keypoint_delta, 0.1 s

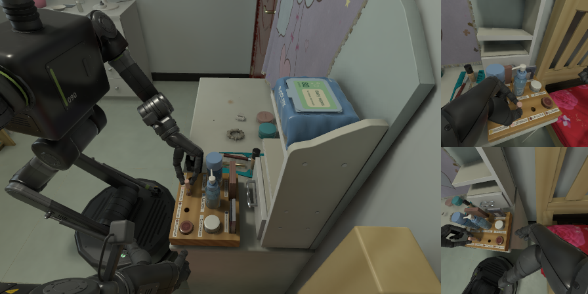R -127 475 188, -27 62 74, 86 49 -10, 96, tips 15 -12 123, 21 106 124, 4 106 125, -13 107 122, -28 104 102. L -91 542 408, -3 76 -65, -100 -2 3, 3, tips 16 -32 125, 16 -56 126, 6 -44 69, -10 -41 61, -21 -39 56. Base. Camera 639, 0 71 71, 100 0 0

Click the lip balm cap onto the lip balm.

R500500500 L500502500505499500496499500t500495499i501505499m500500500r500500500l501500500 B500500500
